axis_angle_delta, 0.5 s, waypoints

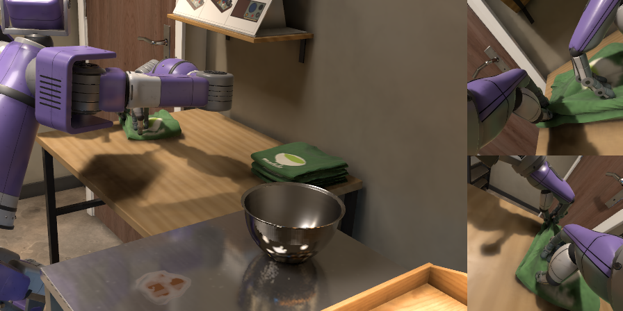R 488 25 27, 0 0 -100, 60 80 0, 27, tips 15 26 124, 21 68 125, 4 68 125, -12 69 122. L 546 141 37, 42 -9 -90, -88 19 -43, 0, tips 14 -37 125, 20 -52 126, 4 -51 126, -13 -47 122. Base. Camera -787 -1171 628, 78 51 -36, 57 -82 5

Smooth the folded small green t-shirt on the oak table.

right position: 0.0 0.0 -0.1; gripper: 2.8; thumb: 0.0 0.0 0.0; index: 0.0 0.0 0.0; middle: 0.0 0.1 0.0; ring: 0.0 0.0 0.0
left position: 0.2 0.5 -0.1; rotation: 0.14 0.32 -0.94 2.0; thumb: 0.3 -2.0 -0.7; index: 0.0 1.3 -0.5; middle: 0.0 0.6 -0.3; ring: 0.0 -0.1 0.0
base: 0.0 0.0 0.0
